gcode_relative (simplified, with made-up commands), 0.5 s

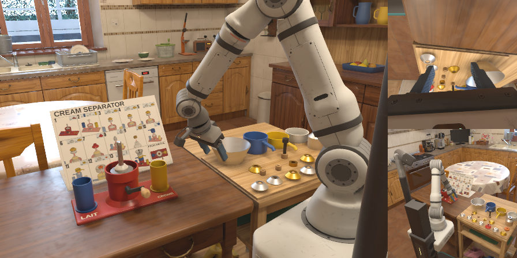R 465 39 154, 5 -50 -87, 100 10 0, 68. Base. Camera -256 676 582, 75 -57 -33, -61 -79 -3

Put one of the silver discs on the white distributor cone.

G91 G1 X-59.2 Y-89.9 Z-53.9 A-0.2 B-0.4 C-1.4 S68.3
